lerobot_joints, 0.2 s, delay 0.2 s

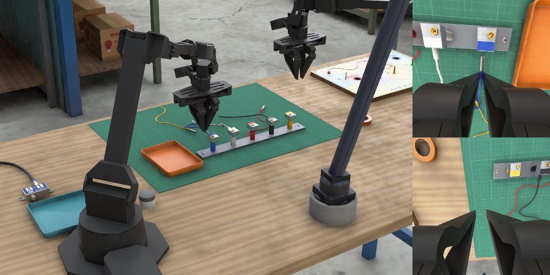R joints 36 30 67 0 84 28, 462 -177 121, 0 0 -100, -13 99 0, 15. L joints 45 30 79 -1 70 53, 406 129 50, 1 0 -100, -14 99 0, 4. Camera -1040 736 818, 82 -35 -45, -39 -92 -1
{"right_j1.pos": 36.0, "right_j2.pos": 29.5, "right_j3.pos": 66.8, "right_j4.pos": 0.1, "right_j5.pos": 83.8, "right_j6.pos": 28.3, "right_grip.pos": 23, "left_j1.pos": 44.9, "left_j2.pos": 30.3, "left_j3.pos": 79.4, "left_j4.pos": -0.6, "left_j5.pos": 70.0, "left_j6.pos": 53.1, "left_grip.pos": 7}

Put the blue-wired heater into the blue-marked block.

{"right_j1.pos": 36.0, "right_j2.pos": 29.5, "right_j3.pos": 66.8, "right_j4.pos": 0.1, "right_j5.pos": 83.8, "right_j6.pos": 28.3, "right_grip.pos": 23, "left_j1.pos": 45.0, "left_j2.pos": 30.0, "left_j3.pos": 80.0, "left_j4.pos": -0.6, "left_j5.pos": 69.8, "left_j6.pos": 53.4, "left_grip.pos": 0}
